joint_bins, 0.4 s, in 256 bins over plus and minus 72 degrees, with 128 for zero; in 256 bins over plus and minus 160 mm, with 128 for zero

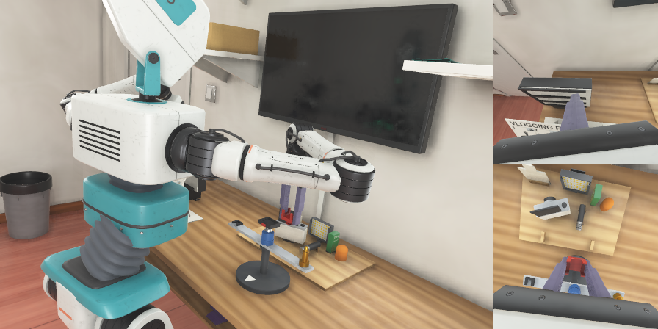R joints 84 64 -77 120 -90 97 65, 389 -280 167, 1 0 -100, -18 -98 0, 41. L joints 81 71 -54 125 -110 89 48, 507 318 330, 67 2 -74, 0 -100 -3, 0. Torso joints 335. Base. Camera -539 -774 600, 78 57 -26, 60 -79 9

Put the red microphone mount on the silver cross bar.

129 119 129 144 131 129 100 63 127 129 128 129 127 127 128 0 131 128 128 128
